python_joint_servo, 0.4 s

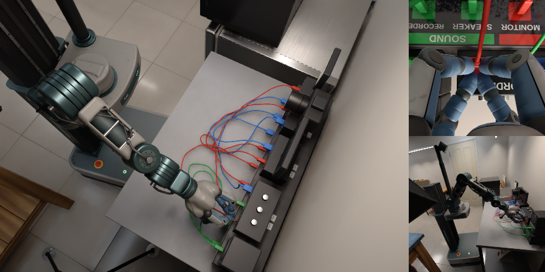R joints 89 -68 33 103 -8 -8 -52, 641 -336 129, 78 -15 -61, 56 62 56, 6, tips 0 -17 155, 16 0 156, 0 8 152, -8 0 152. Torso joints 559. Base. Camera 588 -470 1035, -9 37 -93, 96 27 2
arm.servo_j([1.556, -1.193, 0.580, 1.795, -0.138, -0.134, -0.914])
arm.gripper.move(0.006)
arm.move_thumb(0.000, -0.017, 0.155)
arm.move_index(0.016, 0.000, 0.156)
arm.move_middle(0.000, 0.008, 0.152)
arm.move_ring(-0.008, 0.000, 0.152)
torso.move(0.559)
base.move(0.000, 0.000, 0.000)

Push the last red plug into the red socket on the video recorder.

arm.servo_j([1.525, -1.161, 0.610, 1.746, -0.139, -0.113, -0.913])
arm.gripper.move(0.000)
arm.move_thumb(0.000, 0.013, 0.135)
arm.move_index(-0.028, -0.002, 0.114)
arm.move_middle(0.000, -0.025, 0.120)
arm.move_ring(0.026, 0.000, 0.119)
